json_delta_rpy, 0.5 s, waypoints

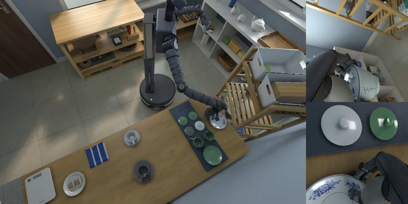R 464 -674 22, 51 -13 -85, -82 20 -53, 8, tips 15 34 124, 24 57 126, 6 57 126, -10 40 66, -22 39 60. L 503 388 116, 43 17 -89, -50 86 -8, 64, tips 15 -8 124, 21 -86 125, 4 -89 126, -12 -90 122, -27 -84 109. Base. Camera -26 -1144 1201, -2 45 -89, 100 5 1

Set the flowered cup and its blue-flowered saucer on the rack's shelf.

{"right": {"position": {"x": 0.1, "y": -0.3, "z": 0.3}, "grip": 0.00, "thumb": {"thumb_x": 1.4, "thumb_y": 13.2, "thumb_z": -3.5}, "index": {"index_x": -1.5, "index_y": -10.1, "index_z": -2.4}, "middle": {"middle_x": -0.9, "middle_y": -8.7, "middle_z": -2.5}, "ring": {"ring_x": 0.0, "ring_y": 0.0, "ring_z": -1.4}, "little": {"little_x": 0.0, "little_y": 0.0, "little_z": -2.0}}, "left": {"position": {"x": -0.1, "y": -0.2, "z": 0.5}, "grip": 0.52, "thumb": {"thumb_x": 0.2, "thumb_y": -22.9, "thumb_z": -2.1}, "index": {"index_x": -0.7, "index_y": 11.9, "index_z": -0.8}, "middle": {"middle_x": 0.0, "middle_y": 6.9, "middle_z": -1.1}, "ring": {"ring_x": 0.7, "ring_y": 3.2, "ring_z": 0.1}}}
